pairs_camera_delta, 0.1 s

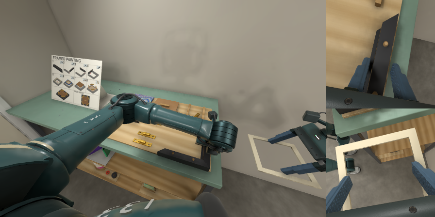R 394 155 389, -47 58 67, 33 -58 74, 105. L 191 152 488, 17 40 90, 95 19 -26, 37. Base. Camera 461, 0 -78 -62

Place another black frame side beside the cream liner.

R: position x=+0 y=+0 z=+0 grip=+3 | L: position x=-2 y=-23 z=-17
